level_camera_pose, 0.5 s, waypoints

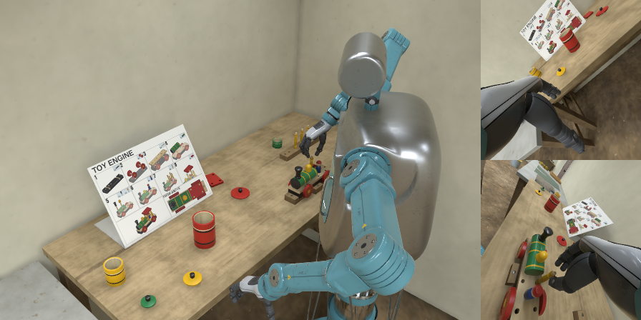R 277 951 1570, -7 100 -2, -94 -7 -32, 25, tips 15 27 125, 21 67 126, 4 67 125. L 28 984 835, 0 100 0, 76 1 -65, 96, tips 15 12 123, 21 -106 124, 4 -106 125. Base. Camera 1092, 0 53 85, 100 1 0
R569738643493600498406493468025t500500500i500500500m500500500 L507746459500600500576501435096t500500500i500500500m500500500 B500500500

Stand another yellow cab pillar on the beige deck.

R565742689498600499404498471026m500501500
